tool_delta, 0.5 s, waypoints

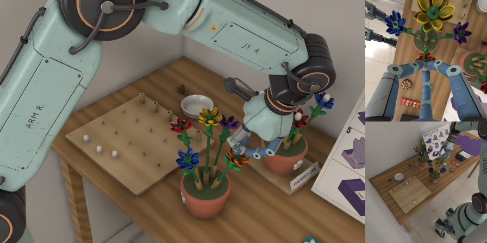R 133 641 694, -29 93 24, 85 13 51, 10, tips 0 -14 146, 10 5 146, -12 6 146. Base. Camera 1658, 1 64 77, 100 -2 0

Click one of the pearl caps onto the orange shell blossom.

R501501510500500500490t500504498i495497498m505497498 B500500500
